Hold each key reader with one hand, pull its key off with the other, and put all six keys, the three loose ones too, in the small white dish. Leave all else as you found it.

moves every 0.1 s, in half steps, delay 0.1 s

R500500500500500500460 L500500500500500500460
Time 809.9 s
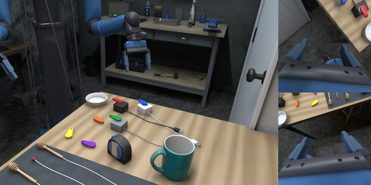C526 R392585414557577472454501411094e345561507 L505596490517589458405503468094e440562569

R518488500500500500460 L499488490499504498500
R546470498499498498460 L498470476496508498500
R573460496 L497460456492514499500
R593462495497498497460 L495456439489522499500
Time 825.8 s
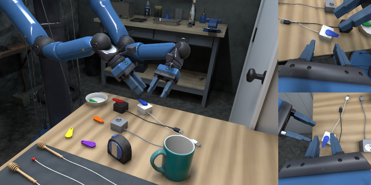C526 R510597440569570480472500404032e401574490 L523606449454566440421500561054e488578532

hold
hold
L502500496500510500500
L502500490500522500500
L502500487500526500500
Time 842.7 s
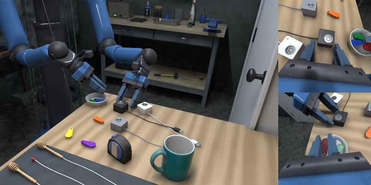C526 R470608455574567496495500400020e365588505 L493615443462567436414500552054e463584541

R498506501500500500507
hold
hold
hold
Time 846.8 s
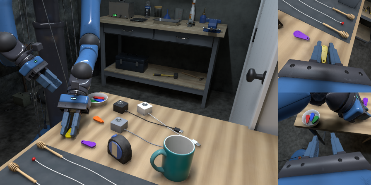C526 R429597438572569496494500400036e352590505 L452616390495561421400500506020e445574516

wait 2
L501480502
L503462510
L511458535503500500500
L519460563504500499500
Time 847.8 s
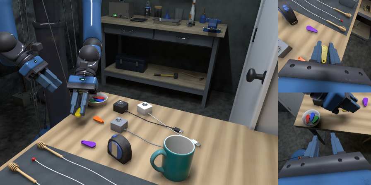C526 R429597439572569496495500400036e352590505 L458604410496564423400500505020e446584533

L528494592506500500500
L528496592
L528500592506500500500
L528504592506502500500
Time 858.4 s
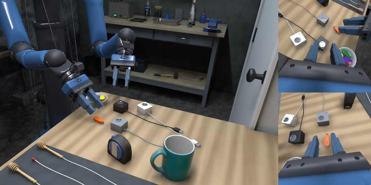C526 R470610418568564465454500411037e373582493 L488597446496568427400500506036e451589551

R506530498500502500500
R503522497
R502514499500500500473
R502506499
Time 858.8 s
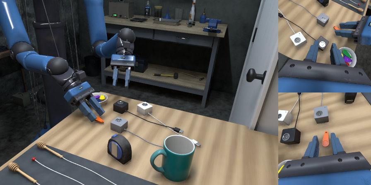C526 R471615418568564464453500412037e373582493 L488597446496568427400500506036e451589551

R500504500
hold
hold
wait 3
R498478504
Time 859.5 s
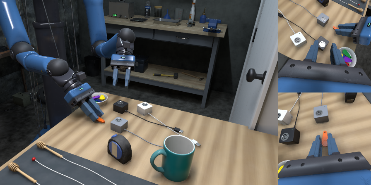C526 R472615418568564464453500412020e373582493 L488597446496568427400500506036e451589551

R495456512501498502500
R487444540500490500500
R475448573500484503500
R468462592500480503500
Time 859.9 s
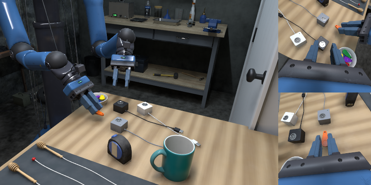C526 R469607424569565467457500410020e370585497 L488597446496568427400500506036e451589551

R466480599503478503500
R470500591503480503500
R475510573501482502500
R486510543
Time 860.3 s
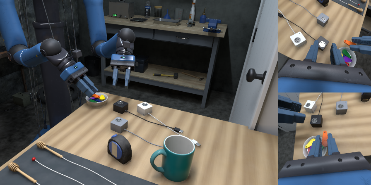C526 R462604444571567478471500404020e361589506 L488597446496568427400500506036e451589551

hold
hold
hold
R503512500
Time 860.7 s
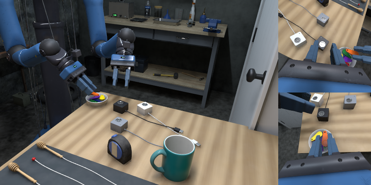C526 R461605447572567480474500404020e360589507 L488597446496568427400500506036e451589551

R503522500
R500522500
R500514500500500500510
R500508500500500500507
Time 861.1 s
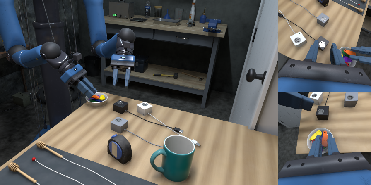C526 R461609447572567480474500404020e359590508 L488597446496568427400500506036e451589551

hold
hold
hold
hold
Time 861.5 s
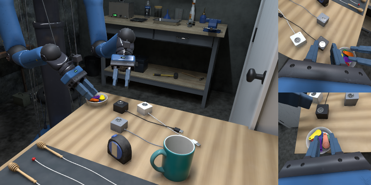C526 R461609447572567480474500404027e359590508 L488597446496568427400500506036e451589551

hold
hold
hold
hold
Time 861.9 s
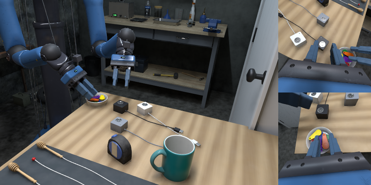C526 R461609447572567480474500404027e359590508 L488597446496568427400500506036e451589551

hold
R500484500 L500500500498500501540
R498466501500500500540 L500500500498500501540
R491446502500500500540 L501500502500500500540
R481434506500500500540 L501498502502500499540
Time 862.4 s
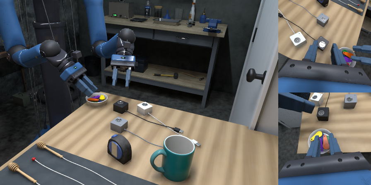C526 R460603447572567480474500404027e360589507 L488597446496568427400500506055e451589551

R462434511500500500540 L500498500500500500539
R448444515500500500540
R445458515500500500540 L498500501
R452474514501498502540
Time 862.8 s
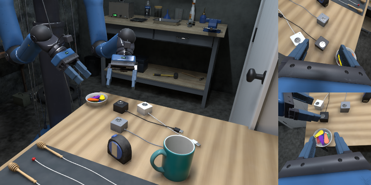C526 R449589450572567480474500404076e357590509 L488597446496568427400500506094e451589551

R472488508
R491498502500500500500
hold
hold
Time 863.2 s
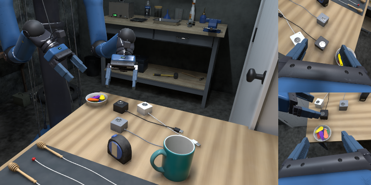C526 R447589451572567481474500403094e355591510 L488597446496568427400500506094e451589551

hold
hold
hold
hold
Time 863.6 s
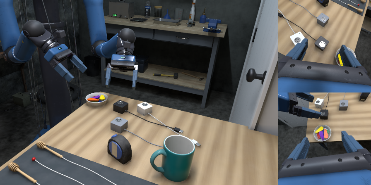C526 R447589451572567481474500403094e355591510 L488597446496568427400500506094e451589551

hold
hold
hold
hold
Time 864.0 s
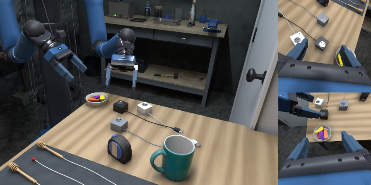C526 R447589451572567481474500403094e355591510 L488597446496568427400500506094e451589551

done
